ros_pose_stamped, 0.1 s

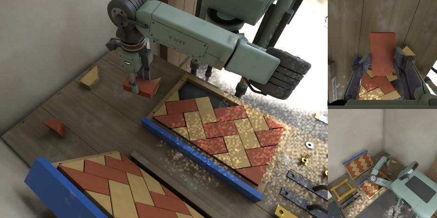R 566 -109 963, 1 -1 -100, -97 -25 -1, 50. Base. Camera 851 210 1454, -43 -33 -84, -60 80 -1
pose: {position: {x: 0.5663, y: -0.1091, z: 0.9631}, orientation: {x: 0.789, y: -0.614, z: 0.006, w: 0.001}}
gripper: {position: 0.0502}
base: {forward: 0.0000, left: 0.0000, turn_left: 0.000}

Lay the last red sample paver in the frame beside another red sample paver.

pose: {position: {x: 0.5239, y: -0.0592, z: 0.9632}, orientation: {x: 0.845, y: -0.535, z: 0.003, w: 0.004}}
gripper: {position: 0.0415}
